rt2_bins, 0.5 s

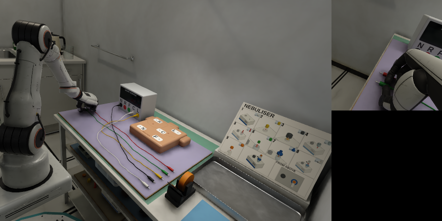R 531 410 812, 11 31 -94, 99 -4 10, 0, tips 25 52 154, 27 78 156, 9 61 98, -14 57 88, -30 57 79. Base. Camera -98 -721 1424, 74 54 -39, 64 -75 16

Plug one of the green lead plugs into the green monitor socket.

0 129 127 140 128 128 128 255 128 129 128 128 127 128 128 130 125 127 130 125 127 130 126 128 128 128
